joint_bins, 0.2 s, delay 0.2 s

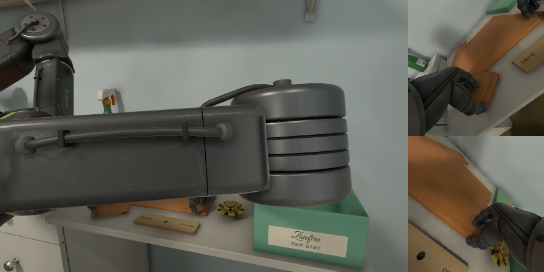R joints 97 56 -110 123 53 -54 61, 490 -153 23, 0 0 -100, 93 36 0, 26, tips 13 20 105, 17 58 105, 4 59 105, -10 59 102, -23 61 92. L joints 128 -1 -128 138 72 -71 157, 345 33 24, 0 0 -100, -94 -35 0, 36, tips 13 -15 104, 18 -63 105, 4 -64 106, -10 -65 102, -23 -66 92. Torso joints 575. Base. Camera 58 -526 326, 76 61 -22, 62 -78 -2

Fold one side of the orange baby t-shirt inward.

127 128 128 128 127 128 129 82 128 128 128 128 128 128 128 128 128 128 128 128 128 128 128 126 127 127 128 126 127 129 112 128 128 128 128 128 128 128 128 128 128 128 128 128 128 128 128 128 128 128
